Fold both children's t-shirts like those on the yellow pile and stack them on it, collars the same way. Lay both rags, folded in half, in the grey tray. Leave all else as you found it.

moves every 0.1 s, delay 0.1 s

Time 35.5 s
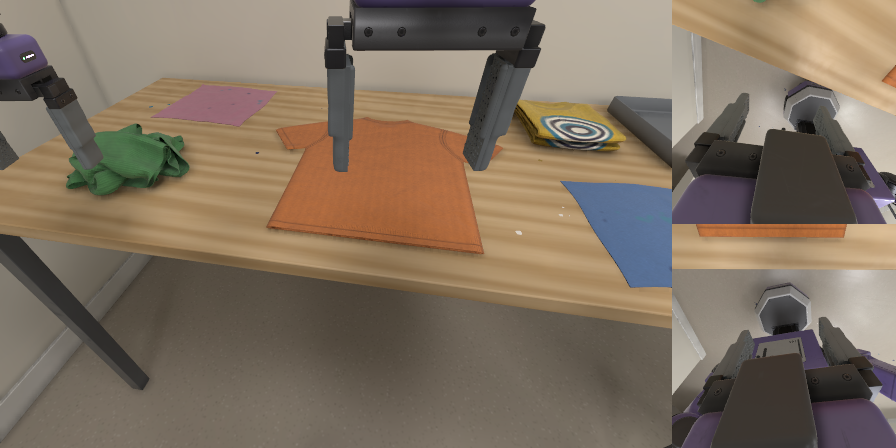C542 R515533303500600500600500502094e581514265 L414551332500600500600500502094e455513261 E499542

hold
E490498
E465493
E431485
E400479
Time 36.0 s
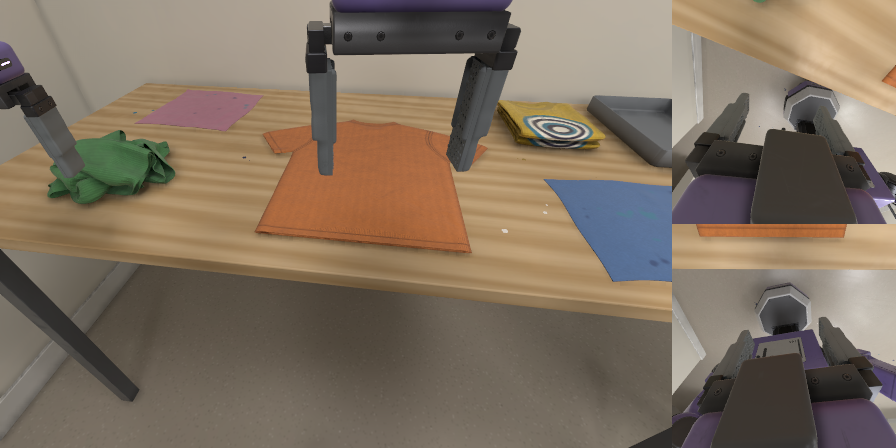C541 R507534304500600500599500513094e576515274 L403552322500600500599500513094e452513255 E493540

E381475
E381475
E399478
E432485
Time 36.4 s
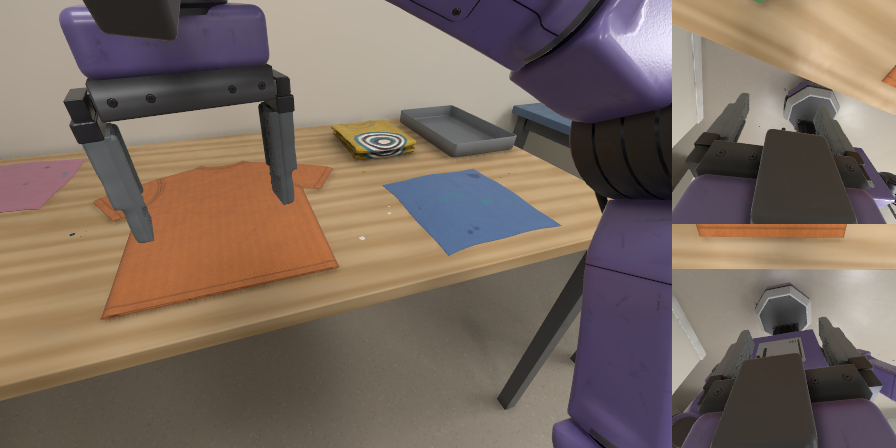C535 R470536297500600500582500558094e546517302 L370554264500600500582500558094e444516228 E465535

hold
hold
hold
hold
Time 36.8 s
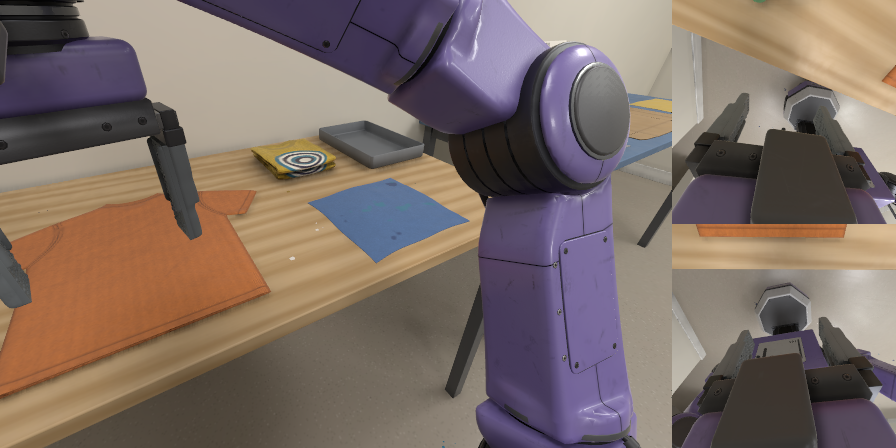C533 R462537292500600500574500567094e536518307 L367555248500600500574500567094e445516221 E458533

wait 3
R500501500 L500501500
Re501496505 Le502494502
Re502492509 Le504489504
Re503488512 Le505484506
Re503488512 Le505483506
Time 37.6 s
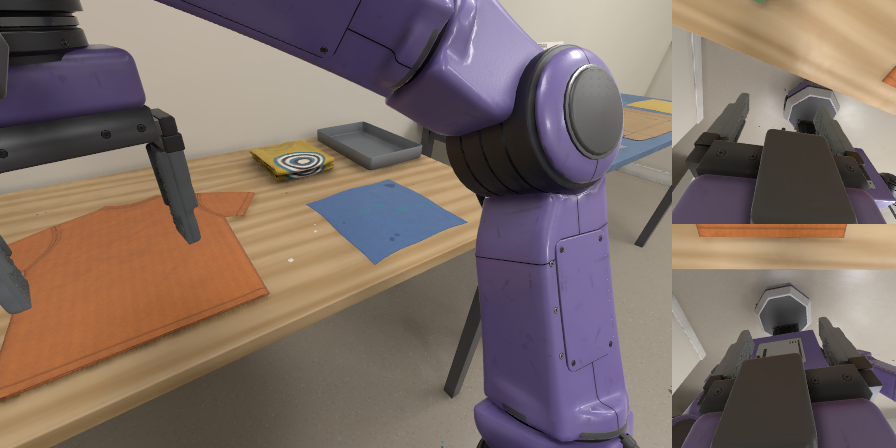C533 R462539292500600500574500567094e537518309 L367557247500600500574500567094e445516222 E458533

R500499500e502489510 L500499500e504485505
R500499500e502492507 Le503489503
hold
hold
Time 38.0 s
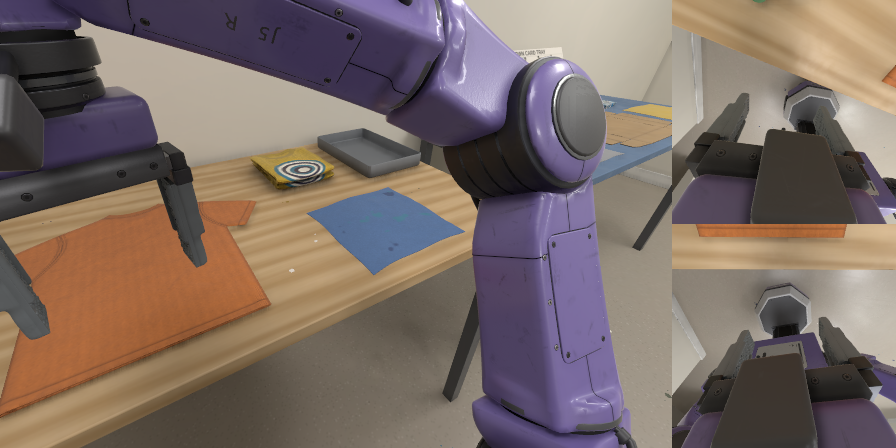C533 R462544292500600500574500567094e537520311 L367562247500600500574500568094e446517223 E458533

hold
hold
E507506
E529524
E561551
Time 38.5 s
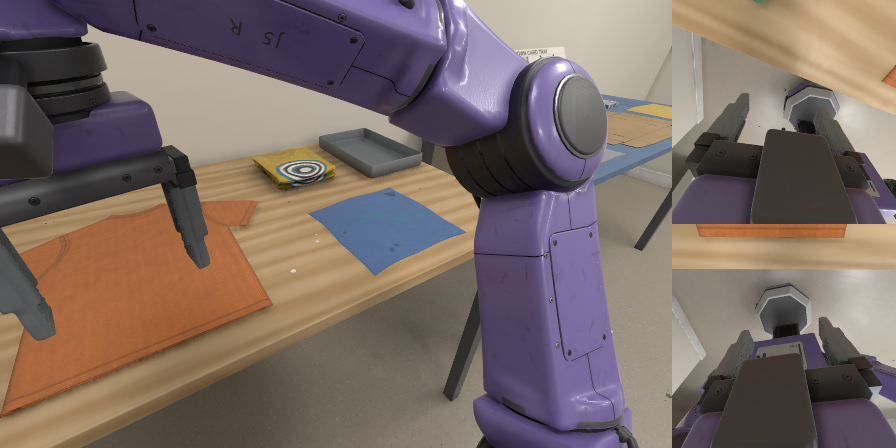C534 R463544293500600500575500567094e538520311 L367562249500600500575500567094e446517224 E459534

E594579
E617598
E623602
E609591
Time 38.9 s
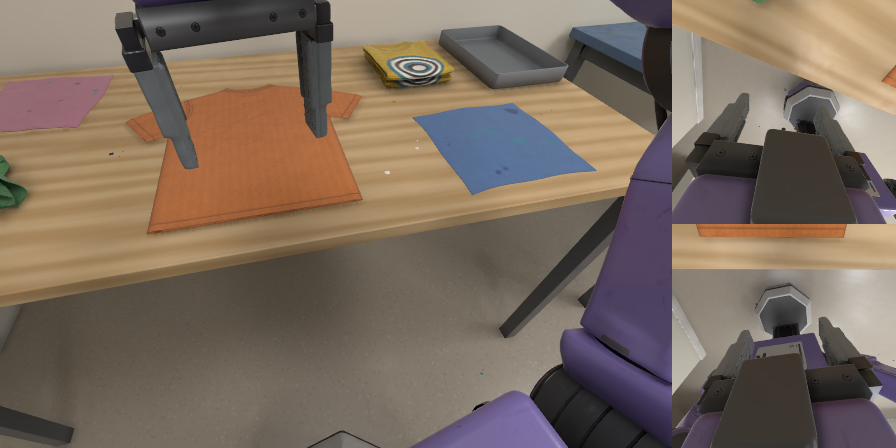C555 R495536307500600500596500528094e571512291 L390554310500600500596500528094e451509252 E484555

E579566
hold
hold
hold
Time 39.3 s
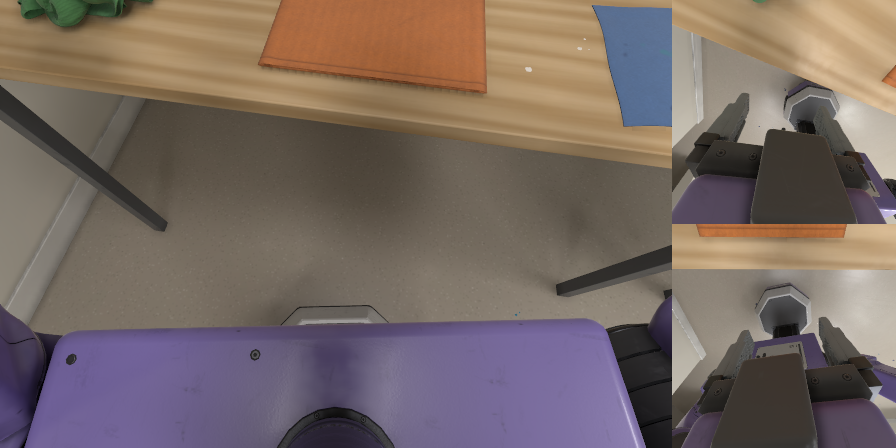C568 R516532310500600500600500501094e585508274 L415550340500600500600500501094e458505269 E500568

hold
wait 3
R500499500 L500499500
R500496500e500497500 L500496500e501497500
R500492500e500492500 L500492500e501492500
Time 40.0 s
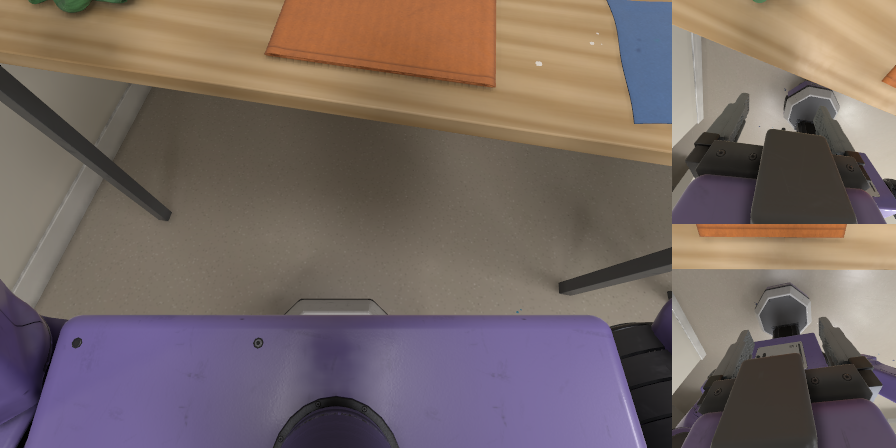C568 R517532310500600500600500500094e585508273 L416550341500600500600500500094e458505269 E500568

R500487499e500486501 L500487499e501486500
R500482499e501481501 L500482499e500481500
R500476500e500477500 L500476499e500476500
R500471500e499473499 L500471500e499473500
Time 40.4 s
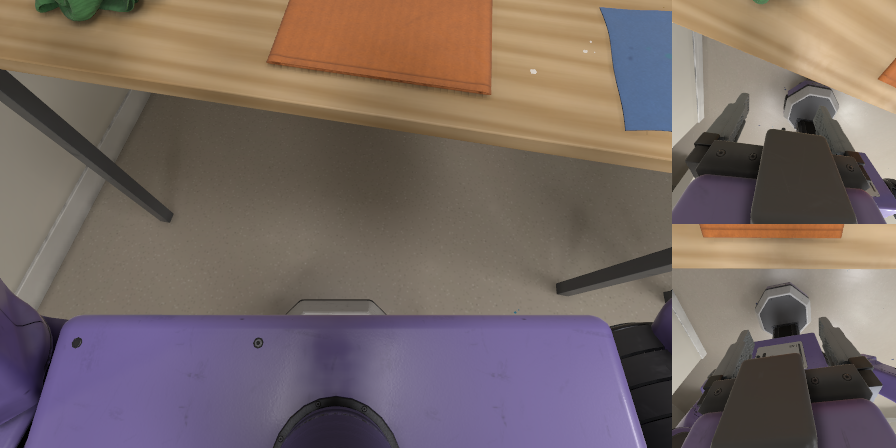C568 R517532310500600500600500500094e585509273 L416550341500600500600500500094e459506269 E500568

R500467500e497470498 L500467500e498471500
R500466500e497469497 L500466500e497471499
R500468500e498470498 L500468500e498471500
R500471500e499471499 L500470500e499472500
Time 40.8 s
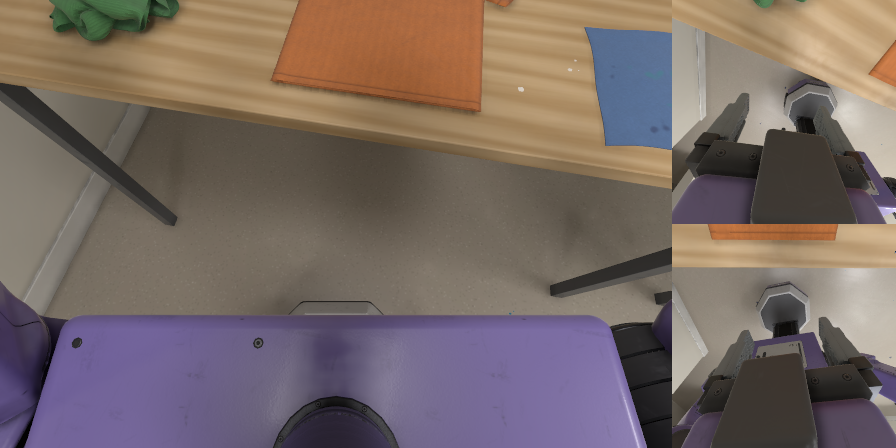C568 R517530310500600500600500500094e584507273 L416548341500600500600500500094e458504269 E500568

R500472500e500472500 L500472500e500472500
R500472500e500472500 L500472500e500472500
R500473500e501473501 L500473500e501472500
R500472500e500472500 L500472500e500472500
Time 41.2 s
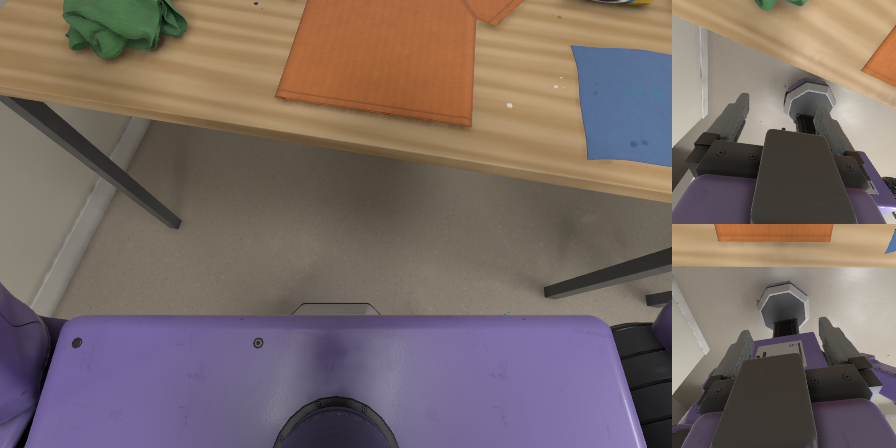C568 R517530310500600500600500500094e584507273 L416548341500600500600500500094e458504269 E500568

R500473500e501473501 L500473500e501472500
R500471500e500472500 L500471500e500472500
R500472499e500472500 L500472500e500472500
R500472499e500472500 L500472500e500472500
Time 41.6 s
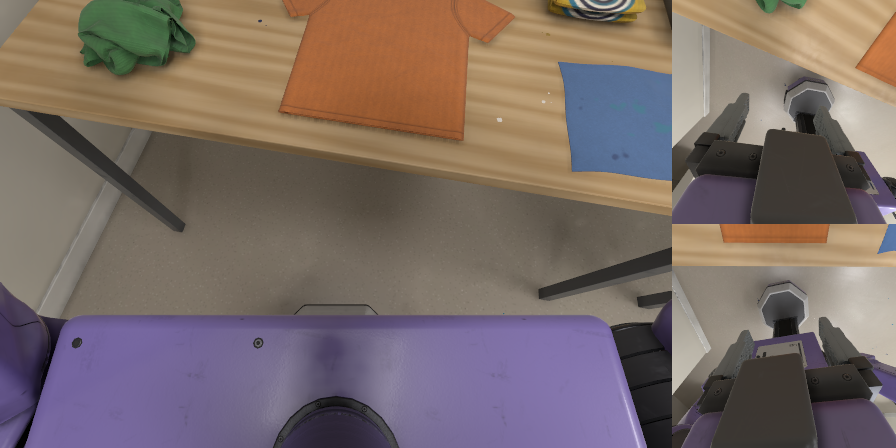C568 R517530310500600500600500500094e584507273 L416548341500600500600500500094e458504269 E500568

R500472500e500472500 L500472500e500472500
R500472500e500472500 L500472500e500472500
R500473500e500472500 L500473500e500472500
R500472500e500472500 L500472500e500472500
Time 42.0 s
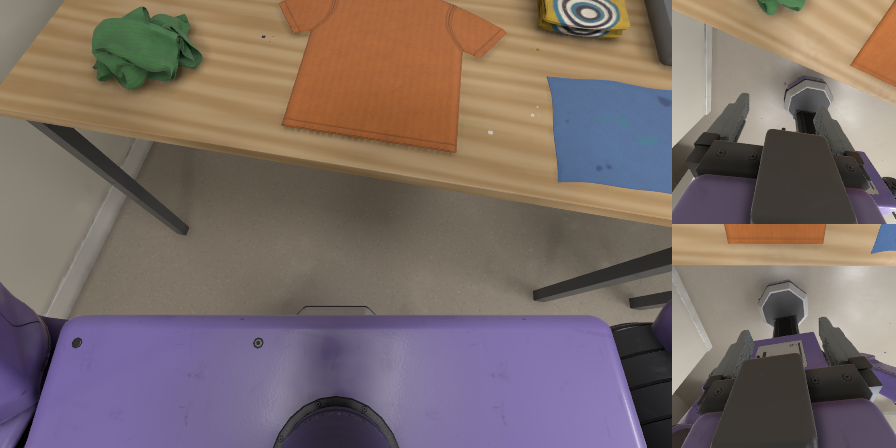C568 R517530310500600500600500500094e584507273 L416548341500600500600500500094e458504269 E500568

R500472500e501472500 L500473500e501472500
R500471500e500472500 L500471500e500472500
R500472500e500472500 L500471500e500472500
R500472500e500472500 L500471500e500472500
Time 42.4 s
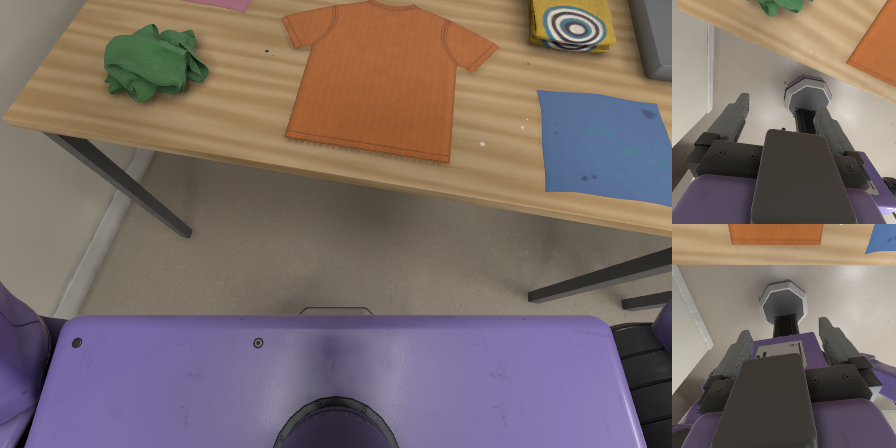C568 R517530310500600500600500500094e584507273 L416548341500600500600500500094e458504269 E500568

R500472500e500472500 L500472500e500472500
R500472500e500472500 L500473499e500472500
R500472500e500472500 L500473499e500472500
R500472500e500472500 L500472500e500472500
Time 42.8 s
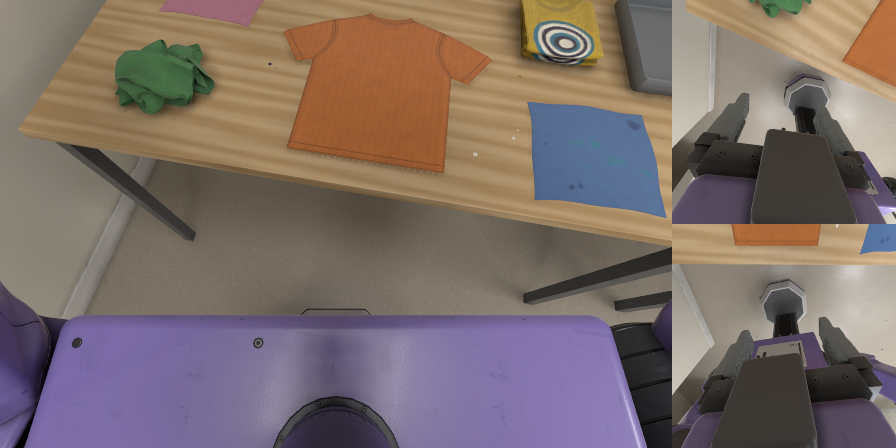C568 R517530310500600500600500500094e584507273 L416548341500600500600500500094e458504269 E500568

R500472500e500472500 L500471500e500472500
R500473500e501472500 L500472500e500472500
R500473500e501472500 L500472500e500472500
R500474499e502473501 L500474500e501472500
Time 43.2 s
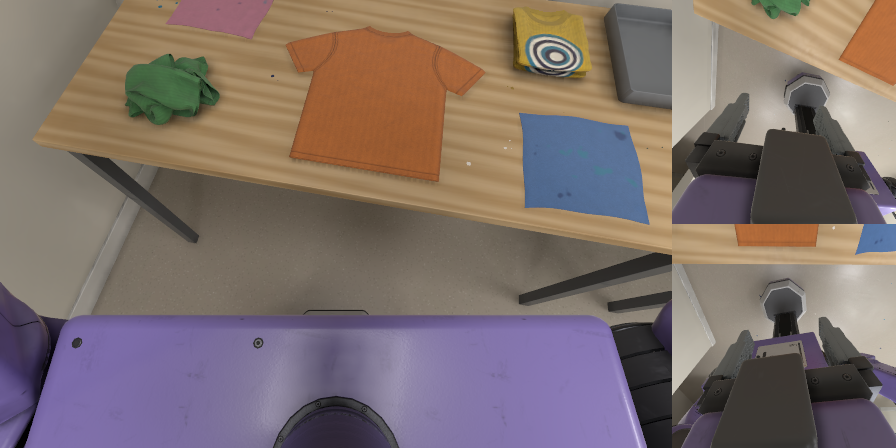C568 R517530310500600500600500500094e585507273 L416548341500600500600500500094e458504269 E500568

R500477499e503474502 L500477500e502473501
R500481500e503478503 L500482500e503476501
R500487500e502484502 L500487500e502483500
R500492500
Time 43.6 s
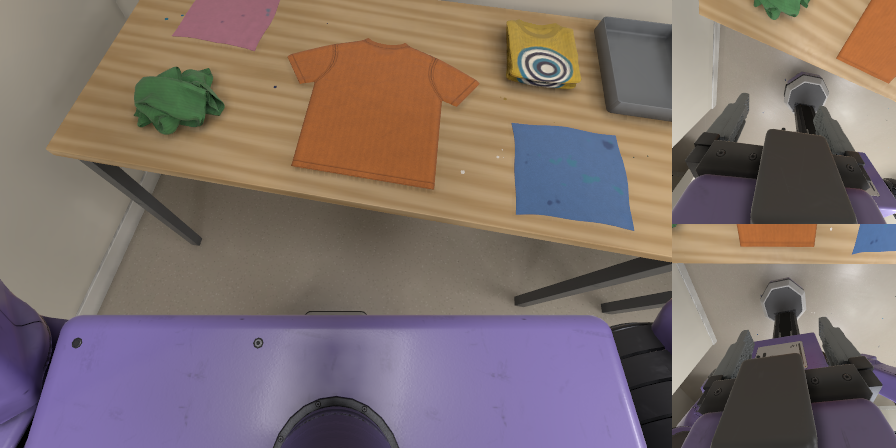C568 R517532310500600500600500500094e585508273 L416550341500600500600500500094e459505269 E500568

R500496500
L500498500
hold
hold
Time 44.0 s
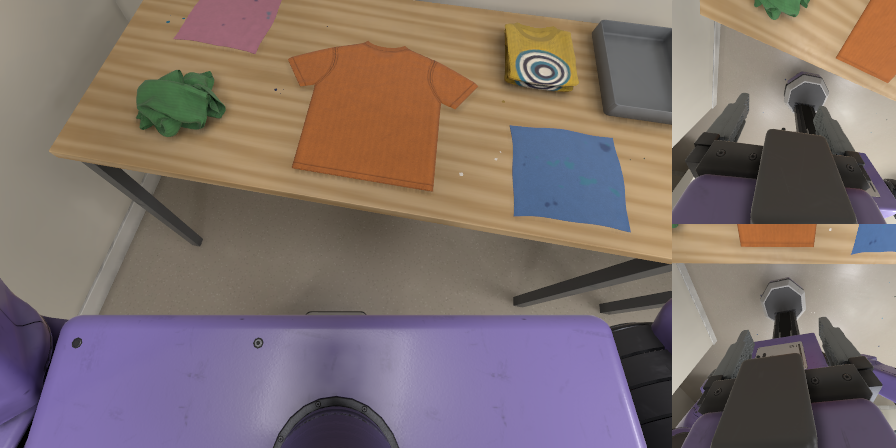C568 R517532310500600500600500500094e585508273 L416550341500600500600500500094e459505269 E500568

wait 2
Le495496496
Le488493492
Le481490488
Le481491489
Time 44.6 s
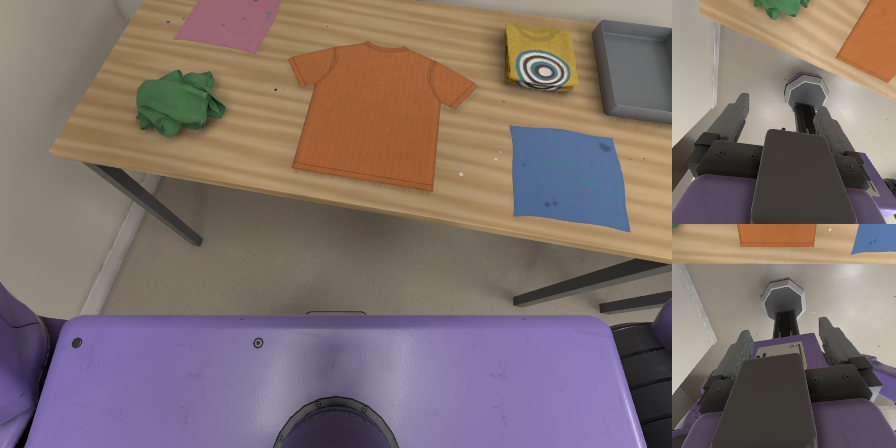C568 R517532310500600500600500500094e585508273 L416550341500600500600500500094e456503267 E500568

hold
hold
hold
hold
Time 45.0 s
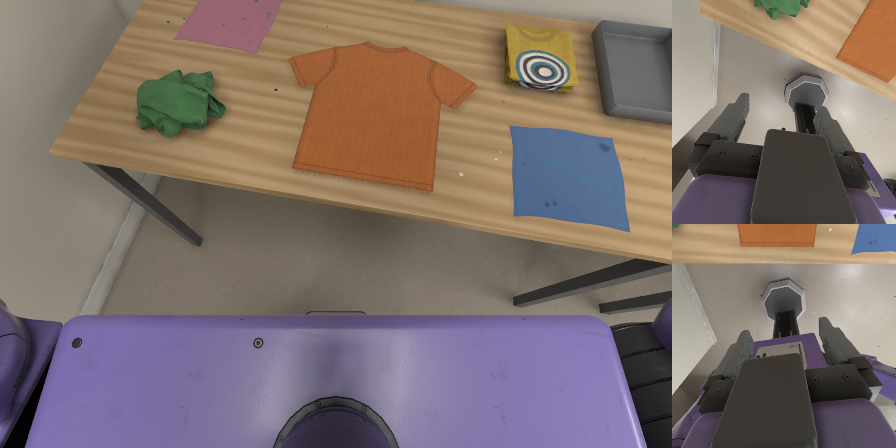C568 R517532310500600500600500500094e586508273 L416550341500600500600500500094e453502266 E500568

hold
hold
hold
B506500498
B517500493
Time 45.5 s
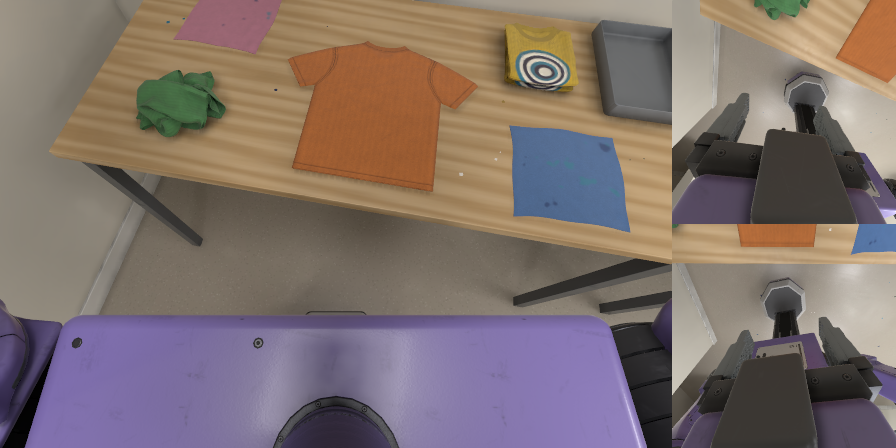C568 R517532310500600500600500500094e585508274 L416550341500600500600500500094e453502266 E500568

B531500488
B543499483
B553499479
L502502505 B560499477
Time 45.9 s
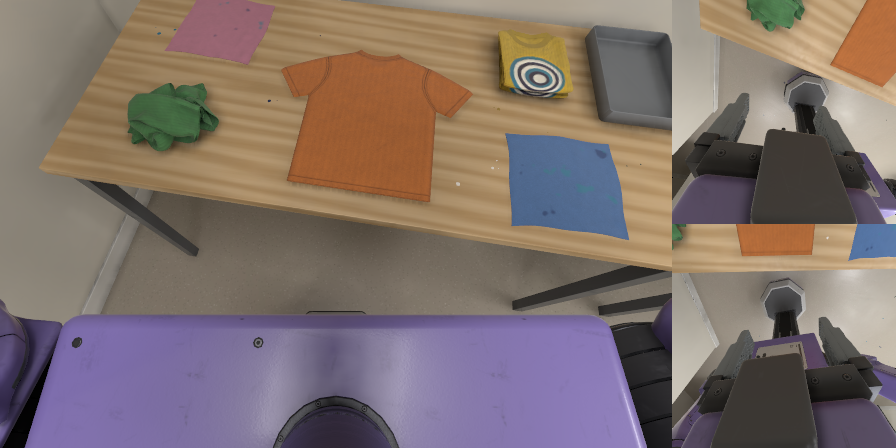C568 R517532310500600500600500500094e586508277 L416550341500600500600500500094e453502270 E500568

B565499476
B566498474
B564498474
B559499478
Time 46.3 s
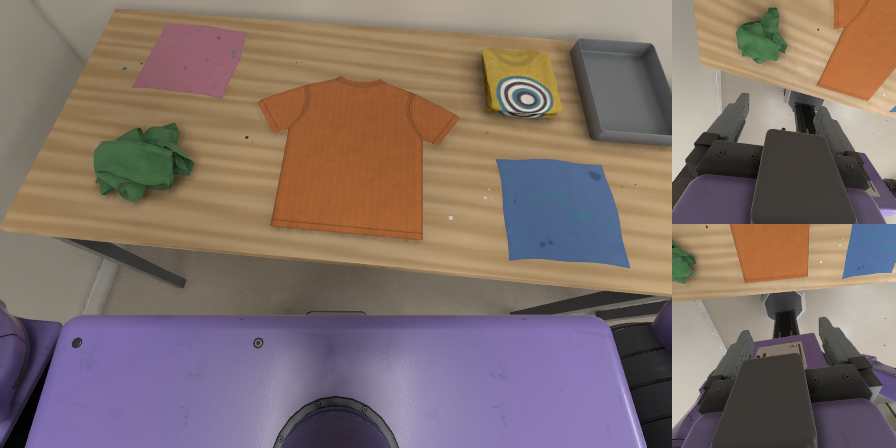C568 R517532310500600500600500500094e586508273 L416550341500600500600500500094e453502266 E500568

B552499482
L499499497 B542499484
B530499488
B516500495
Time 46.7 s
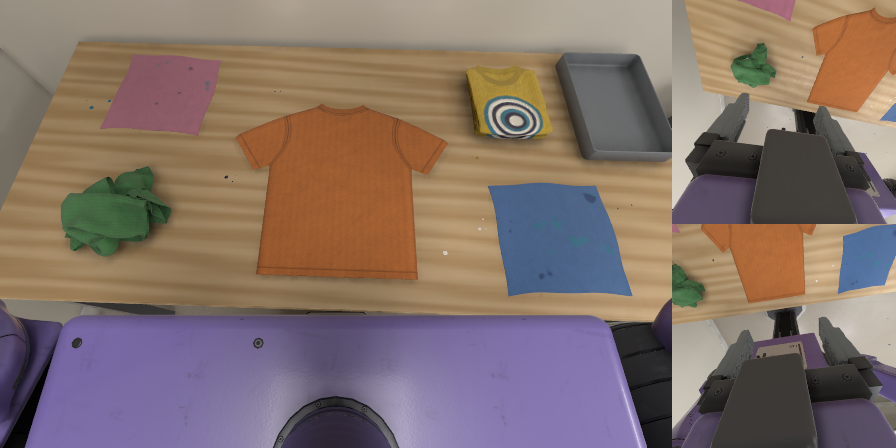C569 R517532310500600499600500500094e585508272 L416550341500600500600500500094e453502264 E500568

hold
hold
L499498496
hold
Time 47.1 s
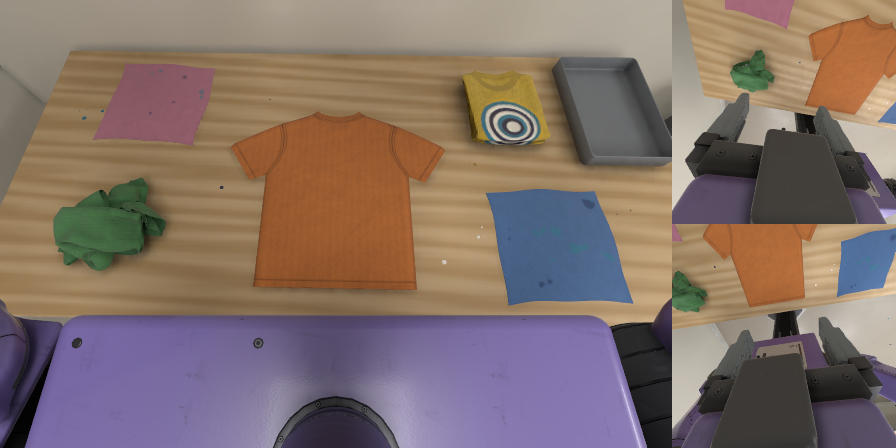C568 R517532310500600500600500500094e585508274 L416550341500600500600500500094e453502266 E500568

hold
hold
hold
hold
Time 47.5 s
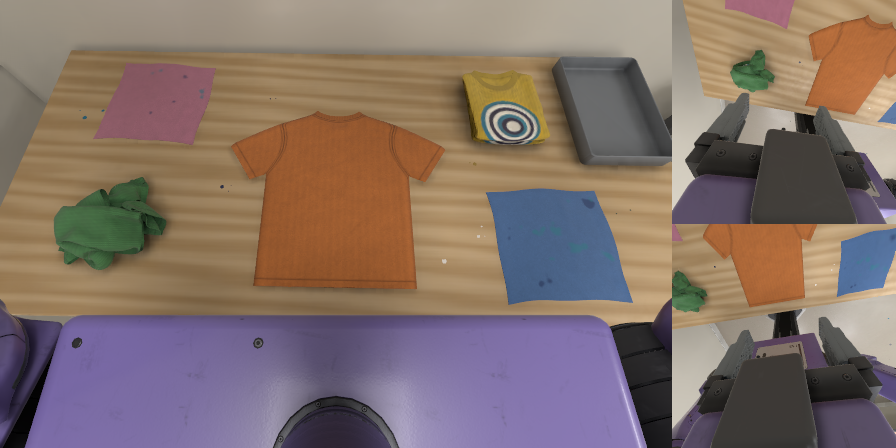C569 R517532310500600500600500500094e585508273 L416550341500600500600500500094e452502265 E500568

hold
L500504501499500500500
L500515503496499501500e495502506
L500531505492498502500e490504513
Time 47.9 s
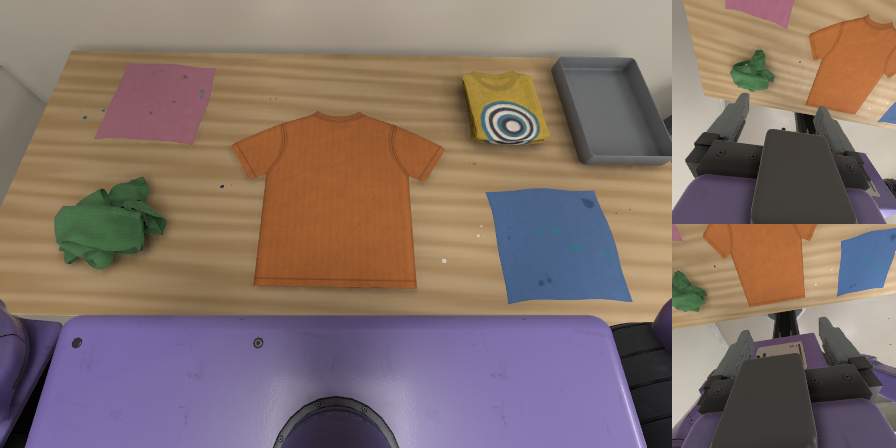C568 R517532310500600500600500500094e585508273 L416551341500600500600500500094e452502266 E500568

L500549506487498504500e484506520
L502567507484498505500e478510528
L504581507482499507500e472515534
L508593506482501508500e467521538
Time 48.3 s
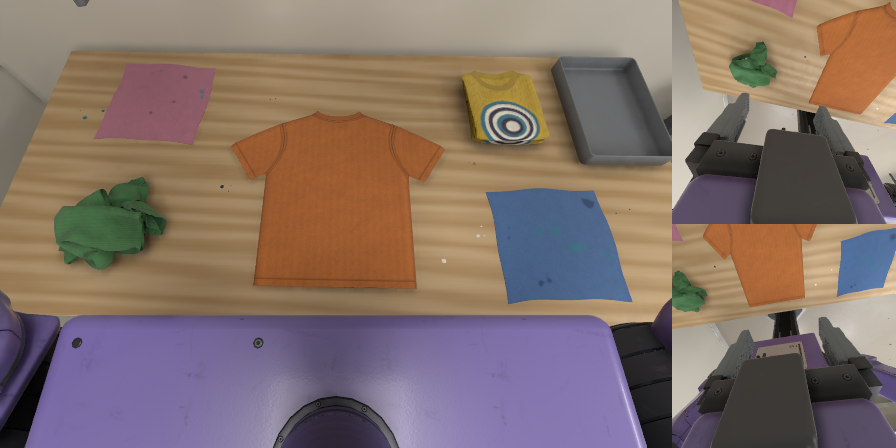C568 R517532310500600500600500500094e585508274 L416567343496599485600504502094e446505274 E500568

L513599505484503509500e462527541
L520602504488505508500e459532541
L526600505493507507500e457537540
L533595506499507504500e455542537
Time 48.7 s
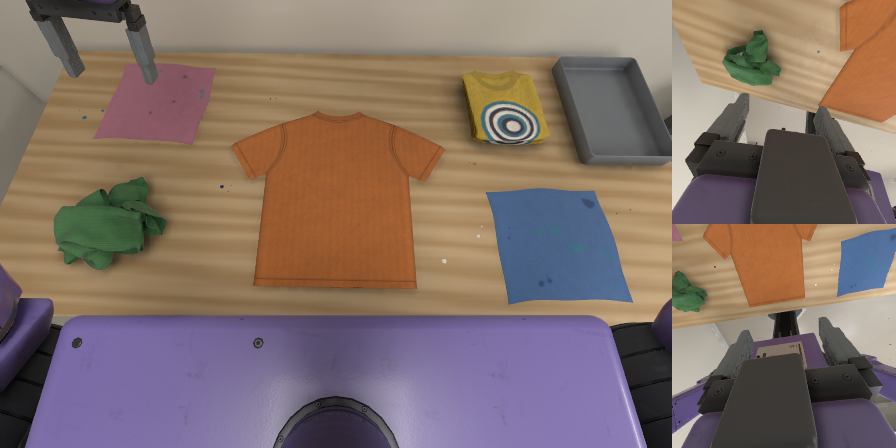C568 R517532310500600500600500500094e585508273 L421598344486594468599514497094e434514287 E500568

L539587509505507501500e455545532
L544577513510505497500e455547526
L546564517515503493500e457547520
L544550520517500491500e460545514
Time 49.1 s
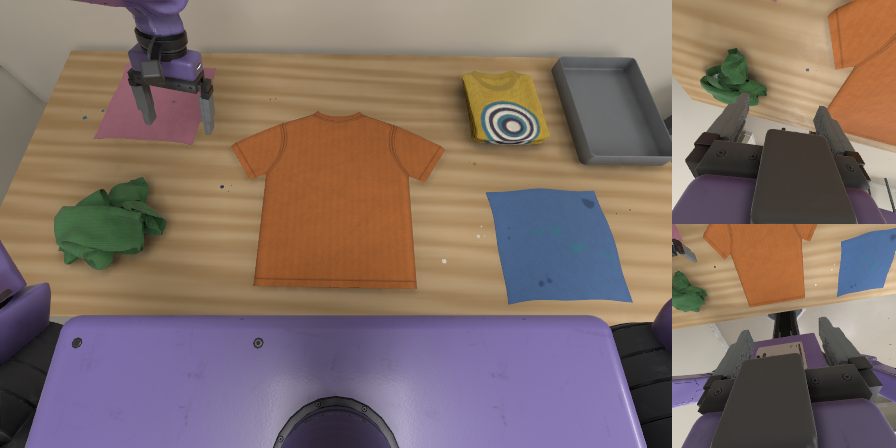C568 R517532310500600500600500500094e585508273 L433626347482594472598516491094e420529297 E500568

L540537522518498489500e463541508
L535525523518496489500e468536504
L528516522516496490500e473530501
L520509518513496491500e480523500
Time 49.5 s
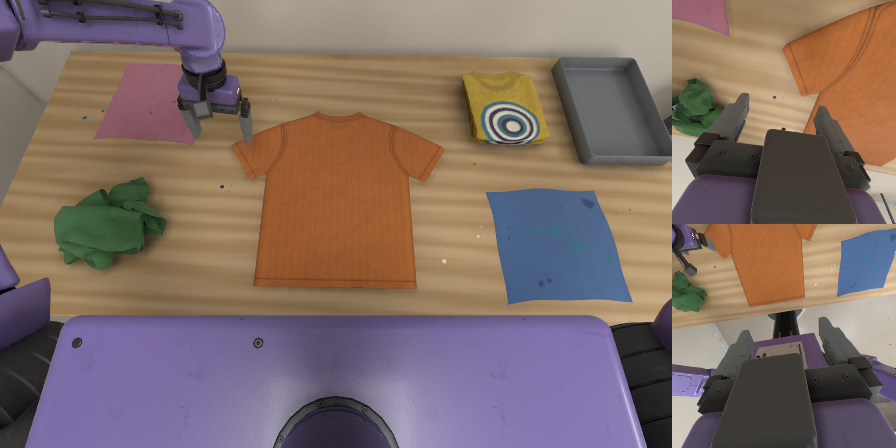C568 R517532310500600500600500500094e585508273 L445638354493599490600507495094e410541299 E500568

L513505513509497494500e486515499
L507502507505498496500
hold
hold
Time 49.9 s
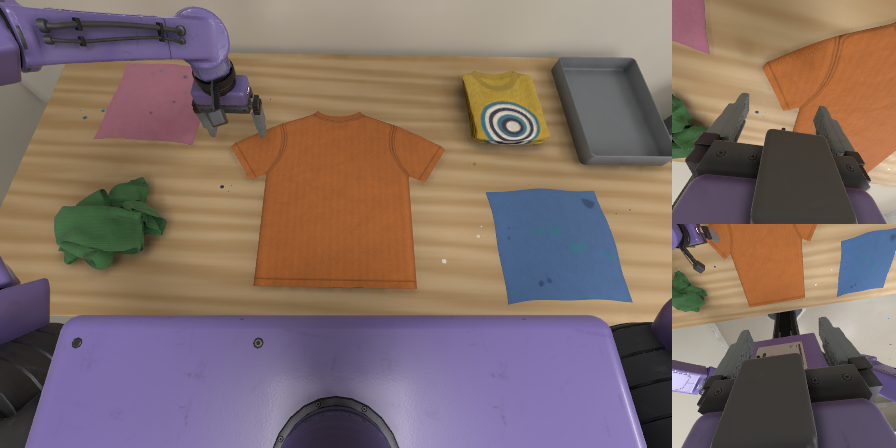C568 R517532310500600500600500500094e586508273 L450640358500600500600500498094e406545299 E500568

hold
R492521496500500500460 L500502500500500500460
R483541492500500500460e505511514 L500504500500500500460
R476558489500500500466e504515520 L500505500500500500463
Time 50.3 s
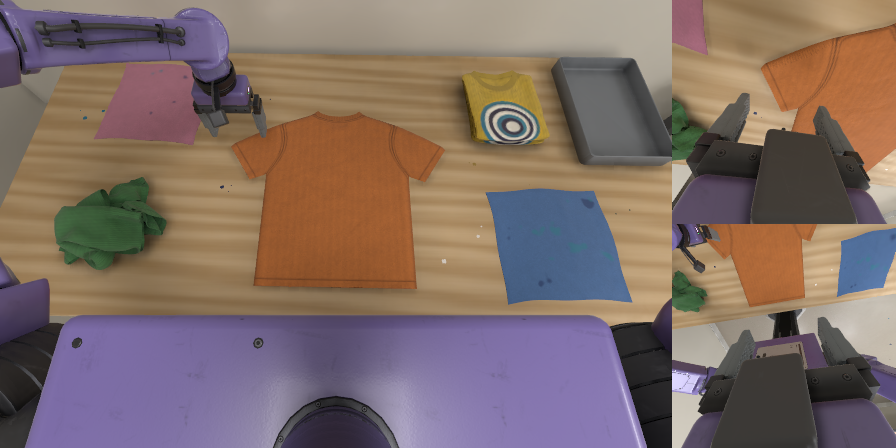C568 R515535310500600500600500500061e586509275 L450641359500600500600500499064e406546299 E500568

R474562488e502516522 L500506500
R474563488e498515521 L499506500
R475562487e495514521 L500506500
R475561487e491514521 L500506500
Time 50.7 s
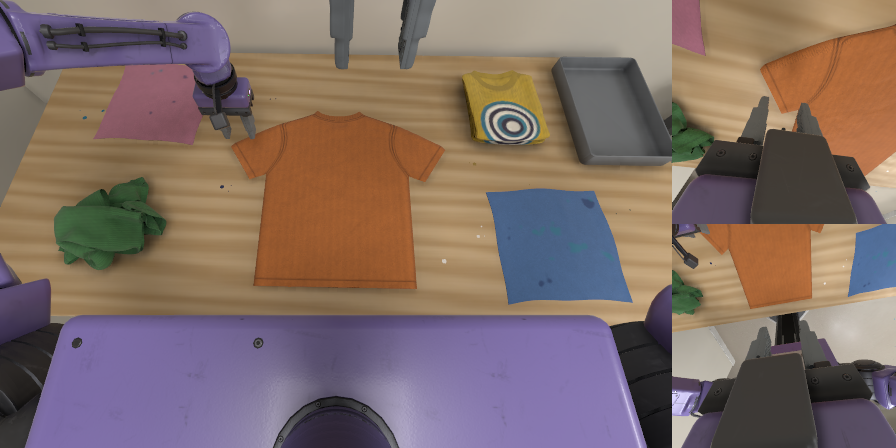C568 R507554306500600500600500500043e586514282 L450642358500600500600500499042e406546299 E500568

R476560487e488514521 L500506500
R476559488e485513521 L500506500
R477558489e482513521 L500506500
R477557489500501500500e480513521 L500506500
